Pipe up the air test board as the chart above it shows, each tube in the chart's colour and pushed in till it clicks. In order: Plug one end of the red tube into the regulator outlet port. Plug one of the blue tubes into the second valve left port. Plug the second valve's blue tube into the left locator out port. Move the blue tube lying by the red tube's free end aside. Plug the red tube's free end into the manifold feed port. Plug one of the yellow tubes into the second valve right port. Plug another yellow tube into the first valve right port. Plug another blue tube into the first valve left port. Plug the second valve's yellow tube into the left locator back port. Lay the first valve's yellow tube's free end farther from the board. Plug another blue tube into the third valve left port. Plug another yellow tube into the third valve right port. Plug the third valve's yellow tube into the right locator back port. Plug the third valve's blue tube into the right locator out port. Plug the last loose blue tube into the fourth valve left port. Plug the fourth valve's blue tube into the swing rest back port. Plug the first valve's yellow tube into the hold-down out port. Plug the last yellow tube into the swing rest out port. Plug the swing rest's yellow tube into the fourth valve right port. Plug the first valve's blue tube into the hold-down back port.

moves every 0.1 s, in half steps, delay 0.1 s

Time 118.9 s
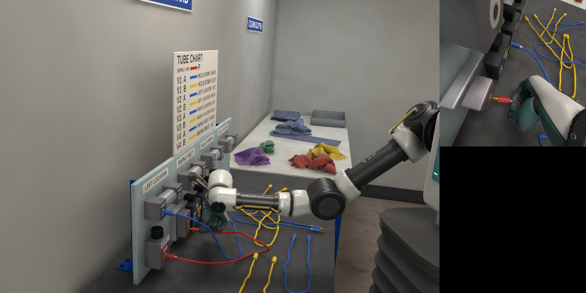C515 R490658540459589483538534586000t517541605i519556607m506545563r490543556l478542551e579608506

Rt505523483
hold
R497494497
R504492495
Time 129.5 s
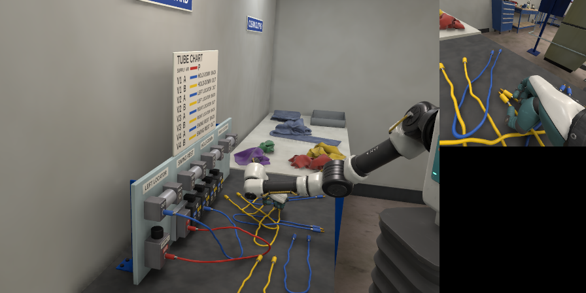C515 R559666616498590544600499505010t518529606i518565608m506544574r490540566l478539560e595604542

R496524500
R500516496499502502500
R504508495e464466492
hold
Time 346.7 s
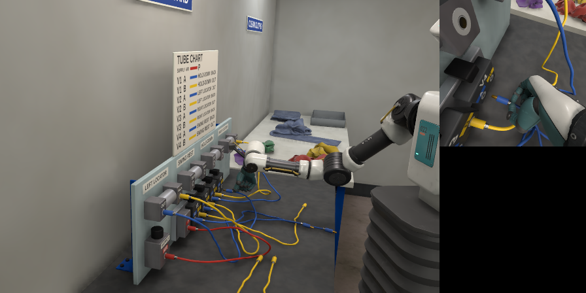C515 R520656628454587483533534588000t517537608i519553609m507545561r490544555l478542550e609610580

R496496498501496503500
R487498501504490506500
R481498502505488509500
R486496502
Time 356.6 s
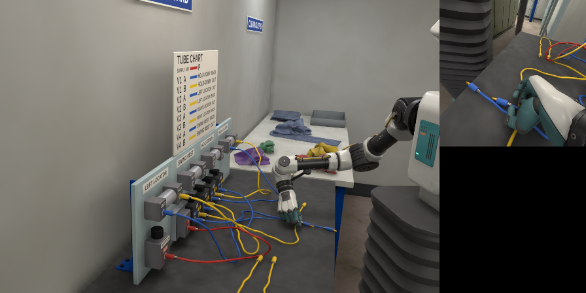C515 R582668584542590488473500404010t518529606i518565608m506543574r490540566l478539559e640604600

R499504497
hold
R501498498
hold
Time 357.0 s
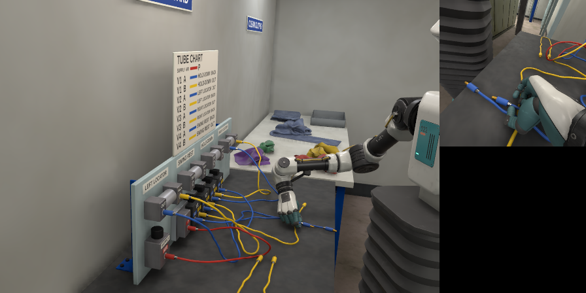C515 R582669584543590488473500404010t518529606i518565608m506543574r490540566l478539559e639604600

hold
Rt500500501
hold
R498496499
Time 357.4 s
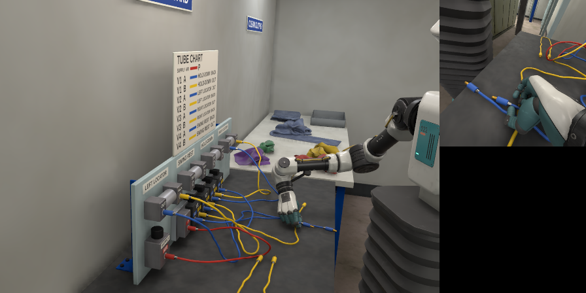C515 R582669584542590488473500404010t518529607i518565608m506543574r490540566l478539559e640604600

hold
hold
hold
Rt500500499
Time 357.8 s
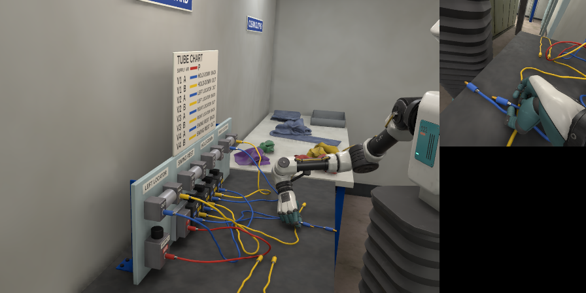C515 R581669584543590488473500404010t518529607i518565608m506543574r490540566l478539559e639604600

R500498500
R503498503
R502498505t500505500i500495500
hold
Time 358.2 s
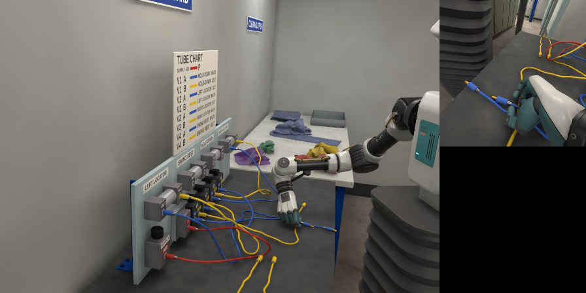C515 R582669585543590488473500404007t518531606i518562608m506543574r490540566l478539559e639604600

Ri501495500
Ri501495500
Ri501495500
Rt500498500i500495500
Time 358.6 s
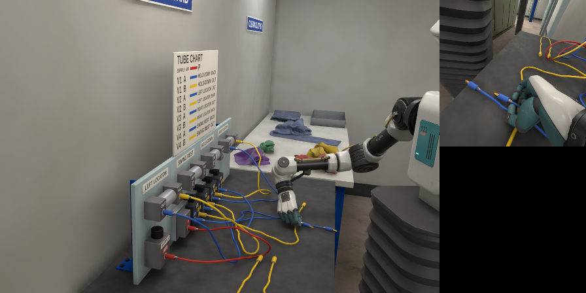C515 R582669585543590488473500404001t518534606i519557608m506543574r490540566l478539559e639604600

Rt500497500i500495500
Ri501495500
Ri501495499
Ri501495499
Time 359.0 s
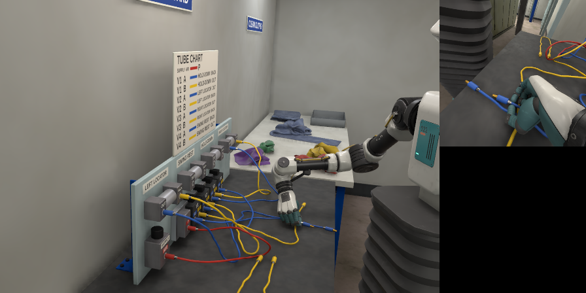C515 R582669585543590488473500404001t518531606i520552608m506543574r490540566l478539559e639604600

Rt500505498i500496497
Rt501515493i502488491m500500497r500500497l501501498
Rt501517492i503486490
Rt501512494i503489492m500500497r500500497l501501497
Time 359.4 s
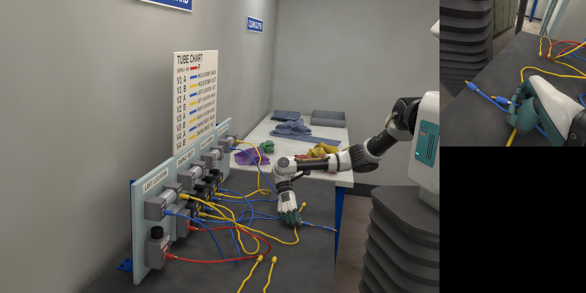C515 R582669585543590488473500404000t518535606i519551608m506543572r490540564l479540557e639604600

R501492498i502488492m500500497r500500497
R501484498t501512494m500500497l500500498
R501472498m500500497r500500497l500500498
R501458498m500500497r500500497l500500498
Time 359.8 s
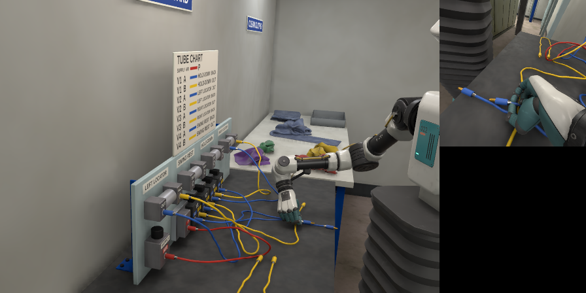C515 R582667585542590488473500404000t518535606i520551608m506544569r490540561l479540555e640602602

R501456498m500500497l500501498
R501466498m500500497r500501497l500501498
R502482496m500500497l500501498
Rl500501498
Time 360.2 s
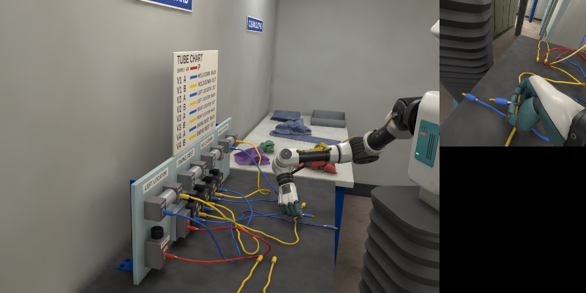C515 R582661585542590488473501404000t518535606i520551608m506544565r490541558l478541552e641597606

Rm500501498r499501499
Rr499501499
Rm500501499
R497496497500502500500r500501499
R480490491502512501500
R457484483504526500500
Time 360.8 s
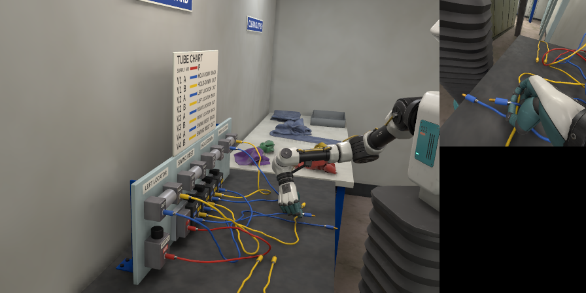C515 R579660584542590487468501405000t518535606i520551608m506545563r490543556l478542551e641597606

R435478475507540499500
R420474468506550496500
R416470468505554498500t501513493i502486490
R415470470505554498500t502516491i503484488
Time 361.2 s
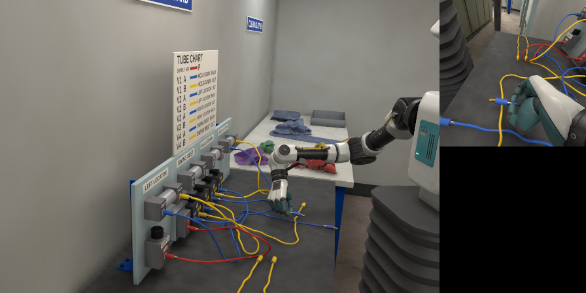C515 R564655578538590477438506421000t518535606i520551608m506545563r490543556l478542551e637599604

R418470474503554497500t502518489i504482486
R419470476502556496500t502520487i504480484
R423470481503556499500t503523485i505479482
R427472482503556499500t504525484i506477480
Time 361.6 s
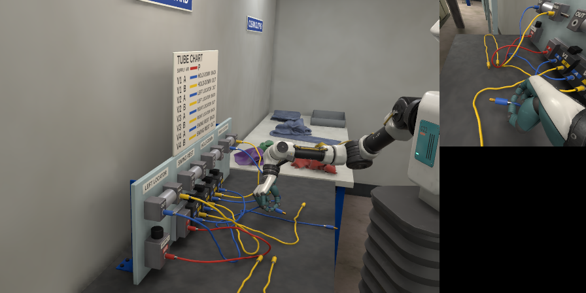C515 R549650574530589467416508446000t518535606i519551608m506545563r490543556l478542551e634602600

R432472485501554498500
R436472486501556498500
R441470489501556498500
R444470492500556500500
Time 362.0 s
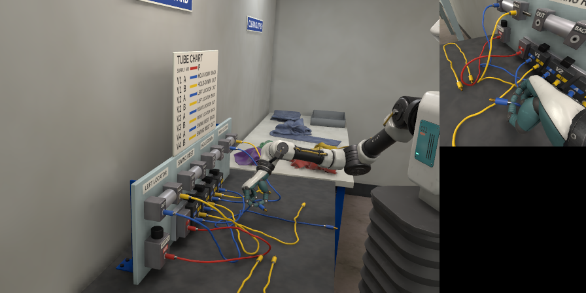C515 R536645571517589458402510481000t517536606i519551608m506545563r490543556l478542551e631607596

R450472495500554500500
R455474497501554498500
R461472498501556498500
R464474501500556500500
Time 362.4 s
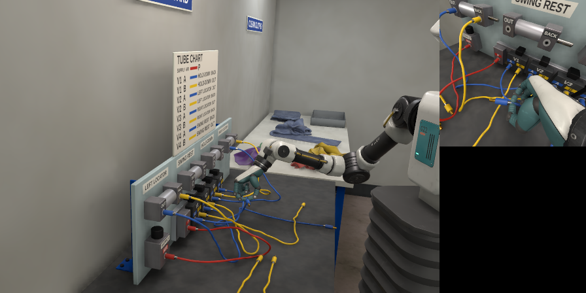C515 R526640571502589454402511518000t517536606i519551608m506545563r490543556l478542551e628613588

R470474504498556499500
R473474505498554499500
R477474507497556501500
R477474507499556502500
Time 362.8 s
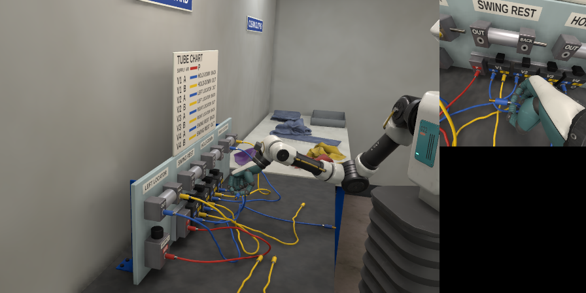C515 R519635573481588456419512558000t517536606i519551608m506545563r490543556l478542551e624618579

R481474507499554502500
R484474506497554501500
R490476507497554501500
R490476507496556500500
